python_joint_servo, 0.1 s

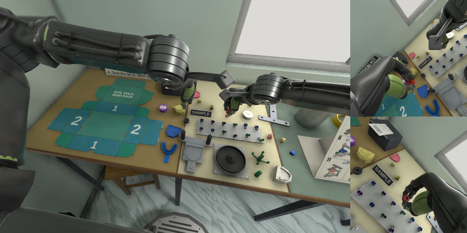R joints 99 40 -112 105 57 -52 66, 540 -129 105, 0 0 -100, 97 25 0, 10, tips 14 34 124, 24 59 126, 6 59 125, -10 43 56, -22 42 51. L joints 107 30 -95 122 67 -82 86, 436 37 224, 1 1 -100, -99 16 -1, 10, tips 14 -34 124, 23 -58 126, 6 -60 125, -10 -43 56, -22 -42 51. Torso joints 448. Base. Camera 99 13 562, 63 11 -77, 17 -98 0
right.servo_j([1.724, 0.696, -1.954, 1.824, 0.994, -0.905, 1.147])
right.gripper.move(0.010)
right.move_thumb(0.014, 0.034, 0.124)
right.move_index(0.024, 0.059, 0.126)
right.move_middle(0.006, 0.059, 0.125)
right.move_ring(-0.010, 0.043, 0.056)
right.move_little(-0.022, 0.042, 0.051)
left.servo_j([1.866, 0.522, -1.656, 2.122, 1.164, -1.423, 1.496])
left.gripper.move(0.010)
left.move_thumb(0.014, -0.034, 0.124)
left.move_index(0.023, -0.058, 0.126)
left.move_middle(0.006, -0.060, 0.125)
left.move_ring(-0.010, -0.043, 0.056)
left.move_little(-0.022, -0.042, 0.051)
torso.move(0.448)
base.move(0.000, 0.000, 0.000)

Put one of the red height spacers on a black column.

right.servo_j([1.754, 0.698, -1.946, 1.989, 0.954, -0.978, 1.240])
right.gripper.move(0.000)
right.move_thumb(0.016, 0.044, 0.121)
right.move_index(0.023, 0.052, 0.123)
right.move_middle(0.006, 0.054, 0.123)
right.move_little(-0.021, 0.041, 0.051)
left.servo_j([1.865, 0.521, -1.657, 2.122, 1.163, -1.423, 1.497])
left.gripper.move(0.000)
left.move_thumb(0.016, -0.046, 0.120)
left.move_index(0.022, -0.051, 0.123)
left.move_middle(0.006, -0.055, 0.123)
left.move_ring(-0.010, -0.043, 0.055)
